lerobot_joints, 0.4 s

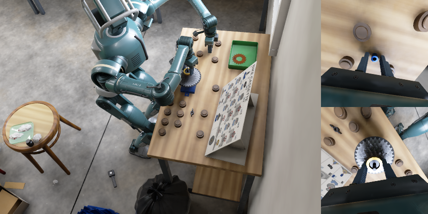R joints 101 16 -90 104 -79 91 -154, 376 1 139, -1 0 -100, -89 46 0, 43. L joints 93 58 -105 106 -92 77 -131, 444 279 17, 1 -1 -100, -3 100 -1, 32. Torso joints 330. Base. Camera 691 -1012 1462, -25 48 -84, 95 27 -13
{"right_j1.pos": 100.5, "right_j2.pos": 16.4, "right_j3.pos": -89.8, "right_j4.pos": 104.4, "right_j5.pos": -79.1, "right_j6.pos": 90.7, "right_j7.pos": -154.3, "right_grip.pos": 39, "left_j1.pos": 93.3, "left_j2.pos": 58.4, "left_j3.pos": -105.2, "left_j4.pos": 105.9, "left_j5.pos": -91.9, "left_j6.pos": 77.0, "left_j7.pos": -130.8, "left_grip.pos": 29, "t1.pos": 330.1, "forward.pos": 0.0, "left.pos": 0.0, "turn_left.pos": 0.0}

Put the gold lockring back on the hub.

{"right_j1.pos": 103.4, "right_j2.pos": 16.5, "right_j3.pos": -93.1, "right_j4.pos": 104.6, "right_j5.pos": -77.0, "right_j6.pos": 87.4, "right_j7.pos": -103.5, "right_grip.pos": 30, "left_j1.pos": 93.4, "left_j2.pos": 58.4, "left_j3.pos": -105.2, "left_j4.pos": 105.8, "left_j5.pos": -91.8, "left_j6.pos": 77.0, "left_j7.pos": -130.9, "left_grip.pos": 10, "t1.pos": 330.2, "forward.pos": 0.0, "left.pos": 0.0, "turn_left.pos": 0.0}
